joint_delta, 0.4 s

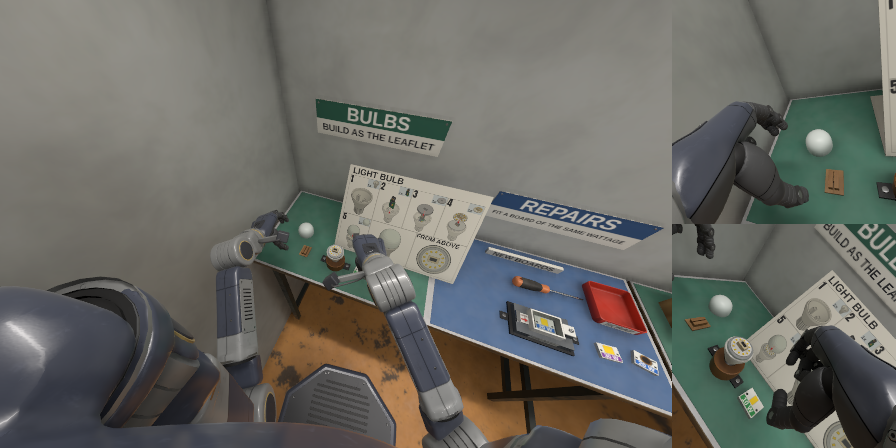R joints -49 6 10 113 -18 -70 19, 430 26 155, 23 7 -97, 92 32 24, 20, tips 16 23 106, 17 71 107, 6 44 74, -10 40 66, -22 39 59. L joints 72 -7 -49 113 17 -57 -2, 483 269 132, 35 -22 -91, -90 -36 -26, 78, tips 15 0 124, 24 -93 125, 6 -93 125, -10 -40 66, -21 -39 60. Torso joints 650. Base. Camera 106 17 704, 61 14 -78, 22 -98 0

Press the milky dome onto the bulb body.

R493209504660452680616501t500500500i500500500m500500500r500500500l500500500 L413665425398373480927499t500500500i500500500m500500500r500500500l500500500 B500500500
